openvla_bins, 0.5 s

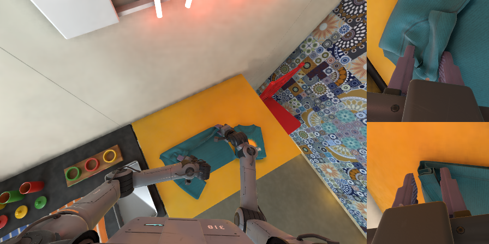R 231 44 895, -26 -22 94, 37 87 31, 34. L -8 229 833, -49 -3 87, 70 59 41, 36. Base. Camera 1697, 0 -31 -95

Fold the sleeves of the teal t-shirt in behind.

134 139 115 118 133 127 100 139 136 115 122 137 125 104 128 128 128
